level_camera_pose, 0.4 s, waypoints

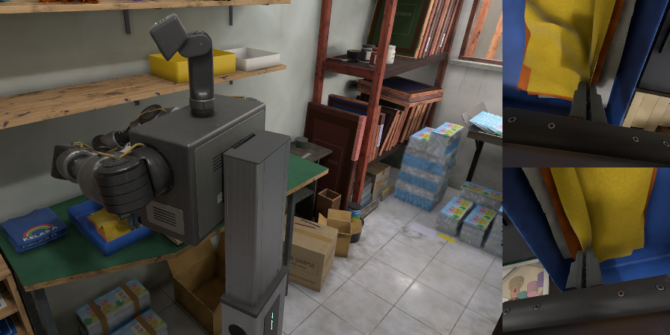R -583 857 1302, -10 99 10, -72 0 -70, 3. L -443 859 1160, -10 99 10, 72 0 70, 3. Base. Camera 895, 1 46 89, 100 -2 0
R354714576490599510428500430003 L389715540490599510572500570003 B500500500

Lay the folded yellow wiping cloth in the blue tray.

R356716577490599511428500430000 L390716541490599509572500570000 B500500499
